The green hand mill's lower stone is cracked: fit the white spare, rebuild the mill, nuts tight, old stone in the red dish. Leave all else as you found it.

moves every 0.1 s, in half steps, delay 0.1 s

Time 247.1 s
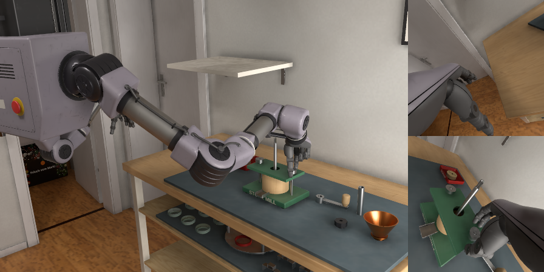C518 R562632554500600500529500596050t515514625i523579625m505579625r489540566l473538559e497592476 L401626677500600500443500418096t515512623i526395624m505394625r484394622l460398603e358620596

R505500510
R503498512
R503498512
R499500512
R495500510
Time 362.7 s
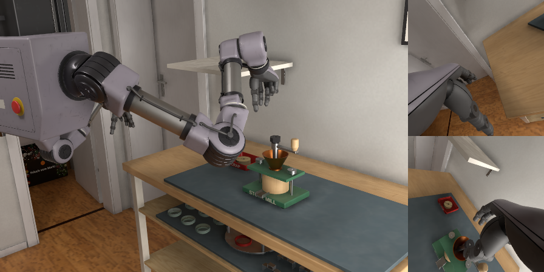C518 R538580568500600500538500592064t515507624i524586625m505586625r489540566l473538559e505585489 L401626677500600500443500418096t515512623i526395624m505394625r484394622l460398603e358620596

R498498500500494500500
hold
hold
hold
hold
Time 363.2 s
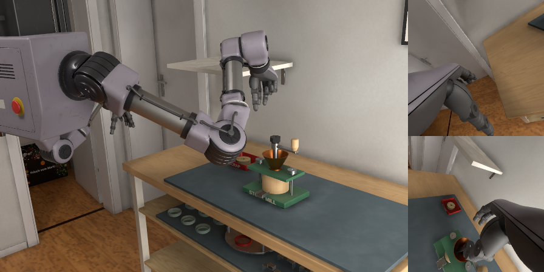C518 R537580568500600500536500593064t515507624i524586625m505586625r489540566l473538559e506585488 L401626678500600500443500418096t515512623i526395624m505394625r484394622l460398603e358620596

hold
hold
hold
hold
hold
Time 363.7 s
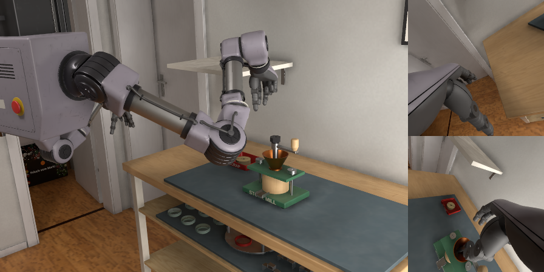C518 R538580568500600500536500593064t515507624i524586625m505586625r489540566l473538559e506585488 L401626678500600500443500418096t515512623i526395624m505394625r484394622l460398603e358620596

hold
hold
hold
hold
hold
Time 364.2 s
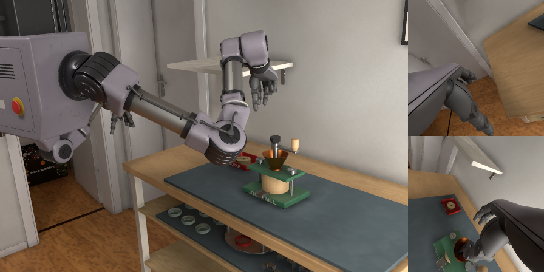C518 R538580568500600500536500593064t515507624i524586625m505586625r489540566l473538559e506585488 L401626678500600500443500418096t515512623i526395624m505394625r484394622l460398603e358620596

done
